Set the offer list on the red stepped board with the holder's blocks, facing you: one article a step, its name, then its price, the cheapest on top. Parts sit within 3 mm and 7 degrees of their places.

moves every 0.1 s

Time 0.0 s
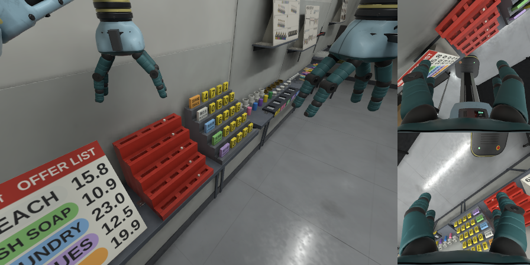C536 R567539325500600500401500483112t519434631i519566631m481566631r481434631e599506260 L465540342500600500598500517111t519566631i519434631m481434631r481566631e445516275 E490535

R499499498 L499500498
L499500495
L500500491
L502499482
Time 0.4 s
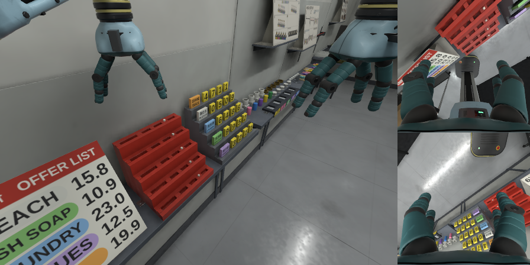C536 R567539325500600500401500483112t519434631i519566631m481566631r481434631e599506259 L465540341500600500598500517111t519566631i519434631m481434631r481566631e444515274 E490535

L503499472
L505499459
L507499448
L508499444e465478464
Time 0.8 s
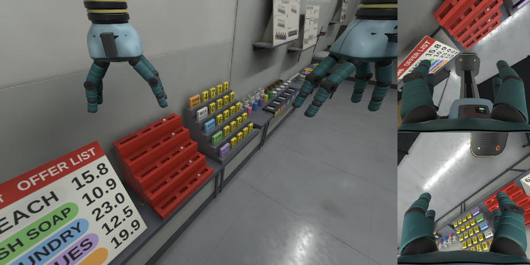C536 R567539325500600500401500483112t519434631i519566631m481566631r481434631e599506260 L467540329499600501598501518111t519566631i519434631m481434631r481566631e435506264 E490535

L508499447
L506500457
R499500500 L504500469
L503500481
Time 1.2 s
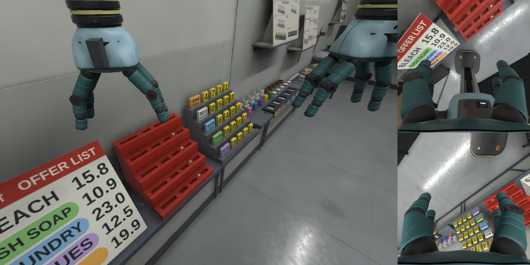C535 R567539325500600500401500483112t519434631i519566631m481566631r481434631e599506260 L469540316500600501598500517111t519566631i519434631m481434631r481566631e427501255 E490535

L501499490
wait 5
L499500498
L499499498
hold
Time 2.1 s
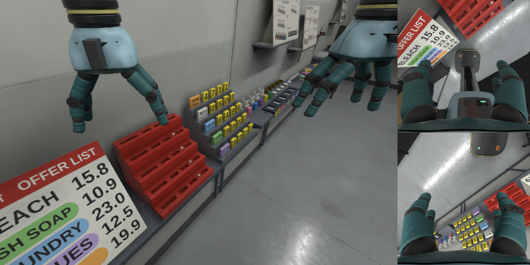C535 R567539325500600500401500483112t519434631i519566631m481566631r481434631e599506260 L470540315500600500598500517111t519566631i519434631m481434631r481566631e426501254 E490535

L499499498
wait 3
R499495498e500495501 L499495498e501495500
R499488498e500488501 L499488498e501488500
R499479498e499480501 L499479498e501480500
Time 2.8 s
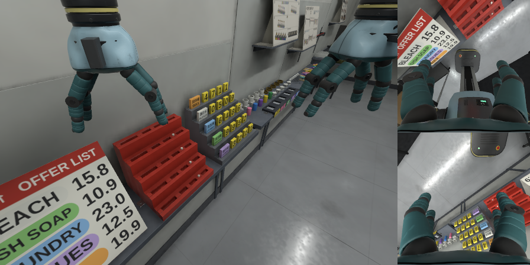C536 R567539325500600500401500483112t519434631i519566631m481566631r481434631e599506260 L470539314500600500598500517111t519566631i519434631m481434631r481566631e426501253 E490535

R499471498e498474501 L499472499e501475501
R499465499e497470501 L499467499e502472501
R499465499e497469501 L499466499e502471501
R499468499e498470501 L499468499e501471501
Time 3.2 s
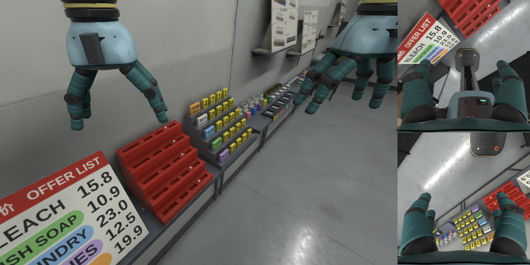C535 R567537325500600500401500483112t519434631i519566631m481566631r481434631e599506260 L469538315500600500598500517111t519566631i519434631m481434631r481566631e426500253 E490535

R499471499e499471501 L499471498e500472501
R500471498e499472501 L499471498e500472501
R500472498e500472501 L499473498e500473501
R499471498e500472501 L499472498e500473501
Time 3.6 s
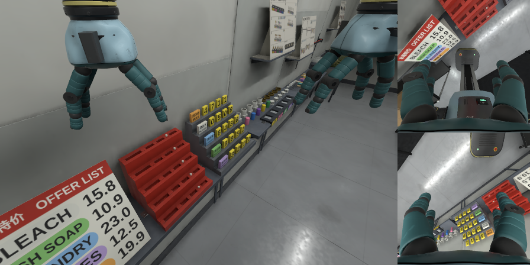C535 R567537325500600500401500483112t519434631i519566631m481566631r481434631e599506260 L469538315500600500598500517111t519566631i519434631m481434631r481566631e426500253 E490535

R499472499e500472501 L499472498e500473501
R499473499e500472501 L499473499e500473501
R499478499e502474501 L499478499e499473501
R499486498e502482500 L499486499e499481501
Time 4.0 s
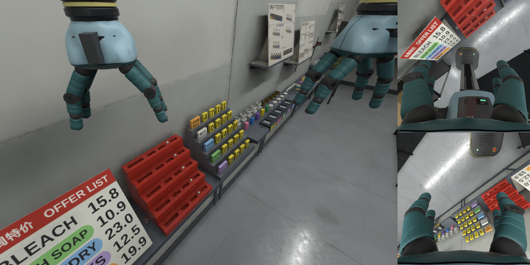C535 R567537326500600500401500483112t519434631i519566631m481566631r481434631e599506260 L469538315500600500598500517111t519566631i519434631m481434631r481566631e426501253 E490535

hold
hold
hold
hold
B500499502
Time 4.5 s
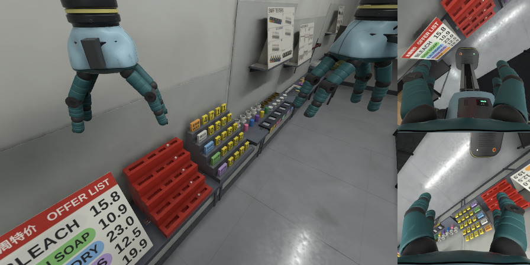C535 R567539325500600500401500483112t519434631i519566631m481566631r481434631e599506260 L469540315500600500598500517111t519566631i519434631m481434631r481566631e426501253 E490535

B501493508
B503484518
B504475529
B506467539
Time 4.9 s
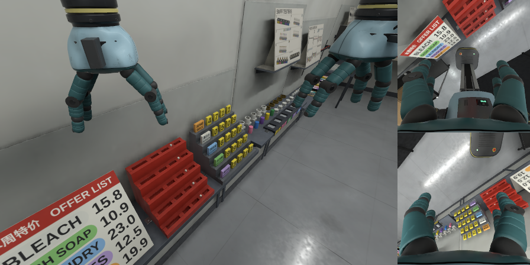C535 R567538325500600500401500483112t519434631i519566631m481566631r481434631e601506260 L470540315500600500598500517111t519566631i519434631m481434631r481566631e427501254 E490535

B507460547
R503500500 B509453555
B510448561
B512444566
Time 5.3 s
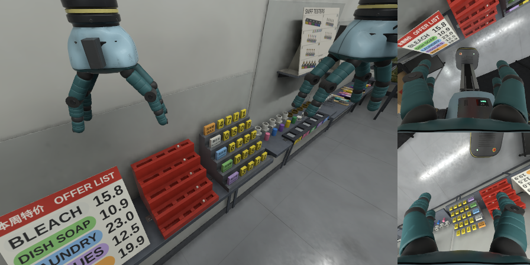C535 R567538326500600500401500483112t519434631i519566631m481566631r481434631e599506260 L469540315500600500598500517111t519566631i519434631m481434631r481566631e426501254 E490535

B512442569
B512441570
B512441570
B512443568
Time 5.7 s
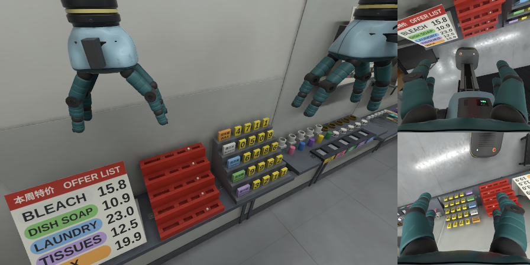C535 R567539326500600500401500483112t519434631i519566631m481566631r481434631e599506260 L469540315500600500598500517111t519566631i519434631m481434631r481566631e426501254 E490535

B511447563
B510451557
L497500498 B509457551
B507464543
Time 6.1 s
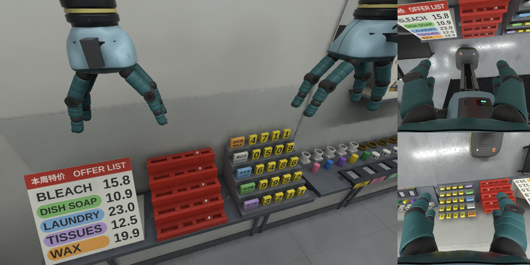C535 R566539325500600500401500483112t519434631i519566631m481566631r481434631e598506260 L469540315500600500598500517111t519566631i519434631m481434631r481566631e425501253 E490535

B505472533
B503481523
B501490512
hold
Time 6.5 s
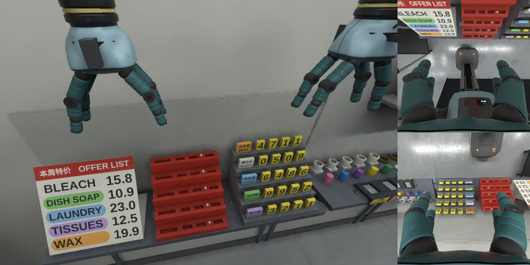C536 R566539325500600500401500483112t519434631i519566631m481566631r481434631e598506259 L469540314500600500598500517111t519566631i519434631m481434631r481566631e424501252 E490535

hold
hold
hold
hold
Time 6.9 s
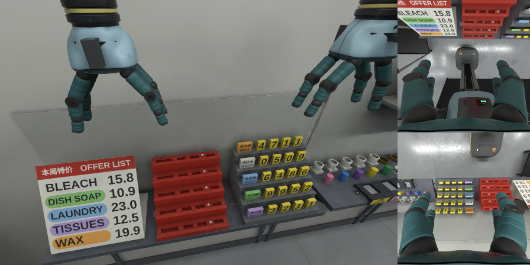C535 R567538325500600500401500483112t519434631i519566631m481566631r481434631e600506260 L469540315500600500598500517111t519566631i519434631m481434631r481566631e426501254 E490535

hold
hold
hold
hold
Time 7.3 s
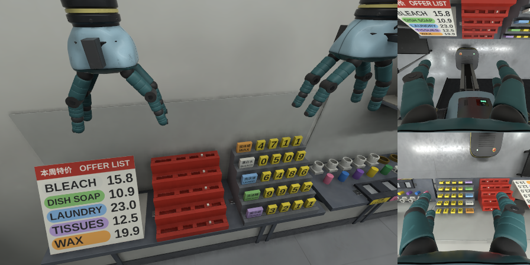C535 R567539325500600500401500483112t519434631i519566631m481566631r481434631e599506260 L469540315500600500598500517111t519566631i519434631m481434631r481566631e426501253 E490535

hold
hold
E500502
E498516
E495538
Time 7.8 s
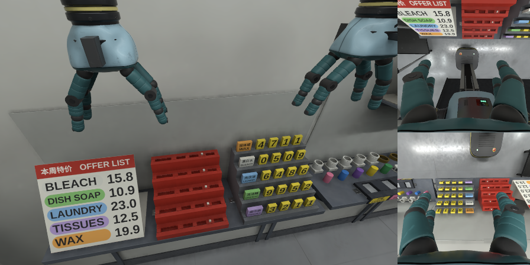C536 R567538326500600500401500483112t519434631i519566631m481566631r481434631e599506260 L469539315500600500598500518111t519566631i519434631m481434631r481566631e426500253 E490536

E493554
E493550
hold
hold
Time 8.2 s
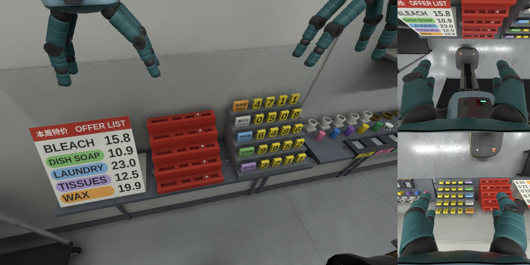C548 R564534329500600500402500480112t519434631i519566631m481566631r481434631e598501264 L467535315500600500598500520111t519566631i519434631m481434631r481566631e425496253 E489548

hold
hold
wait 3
R501500498
R507503499501502500500
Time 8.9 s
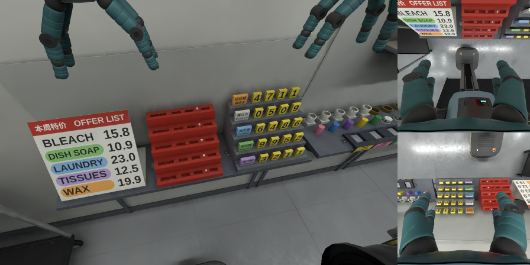C549 R564533329500600500402500480112t519434631i519566631m481566631r481434631e598501265 L467535315500600500598500521111t519566631i519434631m481434631r481566631e425496253 E489549

R521509500502505500500
R538518502503509500500e524518493
R553530502504513500500e535530490
R562545503504514501500e543543489
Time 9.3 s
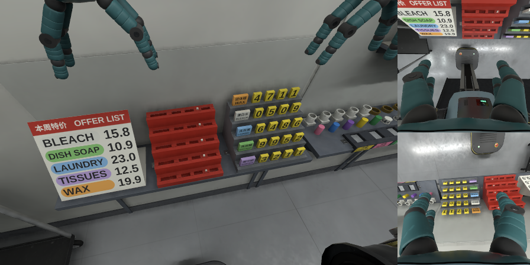C549 R574538330500600503401500488112t519434631i519566631m481566631r481434631e605506262 L467535315500600500598500521111t519566631i519434631m481434631r481566631e425496253 E489549

R561561503504514502500e547556490
R550576505504511502500e546568494
R530587508505507502500e540579501
R503592512506502502500e530586511
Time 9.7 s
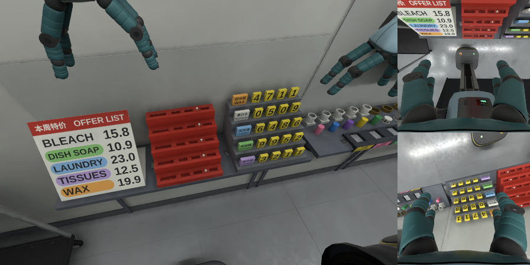C549 R591560332497600507400497502112t519434631i519566631m481566631r481434631e620526260 L467534316500600500598500521111t519566631i519434631m481434631r481566631e425496253 E489549

R475591516508497502500e518588521
R451584518511493500500e506587528
R431571518514490498500e493579536
R419553516517488497500e483569540
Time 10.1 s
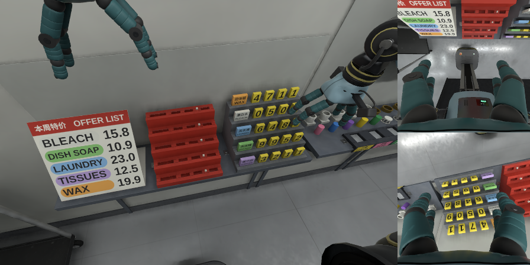C549 R581589338495598517400496497112t519434631i519566631m481566631r481434631e624554267 L466535315500600500598500521111t519566631i519434631m481434631r481566631e425496253 E489549

R414534513518487498500e477554541
R420518508518488499500e476540536
R435508503515490500500e480525528
R457502500511493501500e486515517
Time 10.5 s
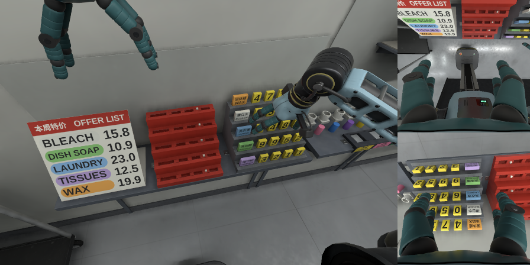C549 R557598342495594533401500484112t519434631i519566631m481566631r481434631e617569279 L467535315500600500598500521111t519566631i519434631m481434631r481566631e425496252 E489549

R477500499
R490499499
hold
hold
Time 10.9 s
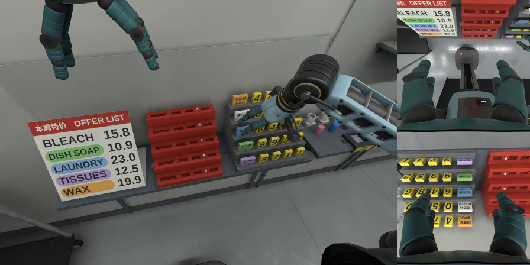C549 R551598342492592538402500480112t519434631i519566631m481566631r481434631e615571281 L467535315500600500598500521111t519566631i519434631m481434631r481566631e425496253 E489549

hold
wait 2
R499499497
R499498497
hold
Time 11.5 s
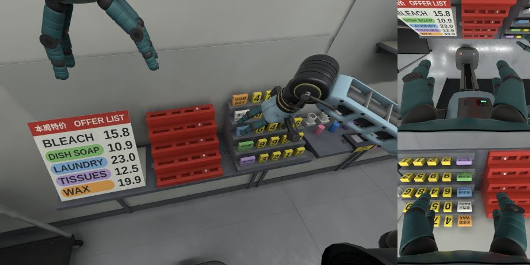C549 R551598342492592538402500480112t519434631i519566631m481566631r481434631e615571281 L467535315500600500598500521111t519566631i519434631m481434631r481566631e425496253 E489549

hold
hold
R499505500t500502500i500498500m500498500r500502500
R499512501t500512500i500488500m500488500r500512500
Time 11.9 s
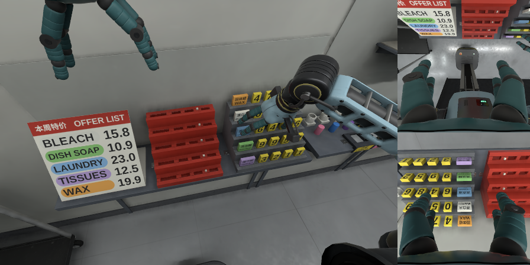C549 R551598342492592538402500480112t519435631i519565631m481565631r481435631e615571281 L467535315500600500598500521111t519566631i519434631m481434631r481566631e425496253 E489549

R498523503
R498532505t500511500i500489500m500489500r500511500
R497539507t500511499i500490499m500490499r500510499
R497542508t500511500i500489500m500489500r500511500
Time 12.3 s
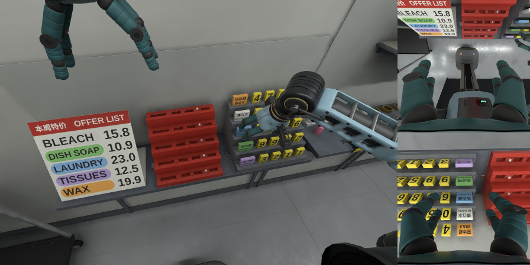C549 R550609344492592538402500480084t519451631i519551631m481551631r481449631e615574280 L467535315500600500598500521111t519566631i519434631m481434631r481566631e425496253 E489549

R497543509t500511500i500489500m500489500r500511500
R497543508t500503500i500496500m500496500r500504500
R498542508t500512499i500482499m500482499r500518499
R498539507t500501500i500499500m500499500r500501500
